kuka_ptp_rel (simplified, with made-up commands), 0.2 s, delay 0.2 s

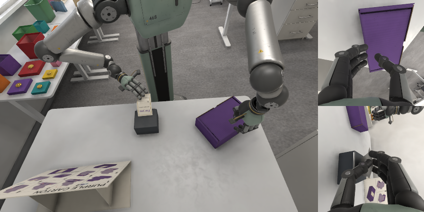R joints -18 73 -82 133 69 14 33, 297 -222 945, 91 39 -14, 19 -9 98, 0, tips 0 -6 144, 23 4 145, 0 8 147, -23 6 146. L joints 96 -2 -126 41 -78 38 129, 636 102 950, -17 1 -98, -98 4 17, 16, tips 0 18 145, 23 -16 147, 0 -16 146, -23 -16 146. Torso joints 785. Base. Camera 836 -272 1566, -57 13 -81, 38 92 -11

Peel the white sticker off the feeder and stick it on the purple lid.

R: PTP_REL {A1 4.42, A2 -3.28, A3 2.06, A4 0.12, A5 -6.36, A6 -4.87, A7 -1.69}
L: PTP_REL {A1 0.03, A2 0.06, A3 0.10, A4 0.14, A5 -0.01, A6 -0.11, A7 0.07}
L: GRIP(16.2)
